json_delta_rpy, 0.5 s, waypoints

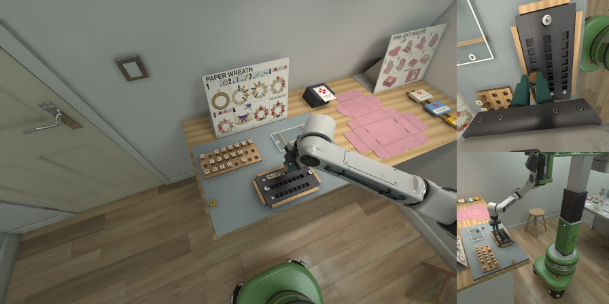R 655 -144 110, 0 -1 -100, -100 0 0, 17. Base. Head -20 61. Camera 504 172 670, 46 -17 -87, -34 -94 0

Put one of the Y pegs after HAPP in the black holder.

{"arm": {"position": {"x": -4.7, "y": -6.2, "z": -31.1}, "rotation": {"roll": -0.2, "pitch": -0.1, "yaw": 0.0}, "grip": 0.11}, "head": {"pan": 0.1, "tilt": 0.0}}
